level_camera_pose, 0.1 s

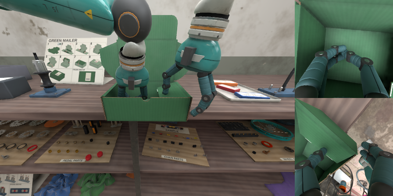R 92 119 249, -10 98 19, 66 21 -72, 86, tips 0 -52 145, 12 51 147, -12 50 147. L -51 162 313, -10 91 40, 99 9 5, 0, tips 0 2 142, 12 -2 145, -12 -2 142. Base. Head 0 25. Camera 182, 0 42 91, 100 0 0
R523530312490598519566521428086t500500500i500500500m500500500 L487541328490591540599509505000t500500500i500500500m500500500 B500500500 E500500

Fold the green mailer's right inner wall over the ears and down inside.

R525531315492597523578520441074t500509500i500494500m500494500 L487542328490591540600509505000t500482489i500514492m500512496
